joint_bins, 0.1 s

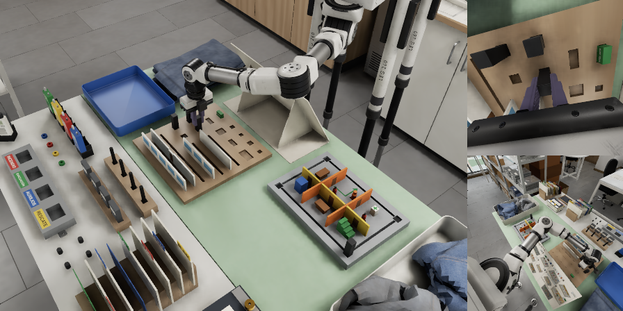R joints -14 92 103 99 -90 -77 19, 661 -295 59, 0 0 -100, -97 24 0, 19. Torso joints 679. Base. Camera 1533 595 1138, -54 -44 -71, -64 77 0

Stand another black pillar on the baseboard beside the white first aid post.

128 129 126 129 126 126 128 0 128 128 128 128
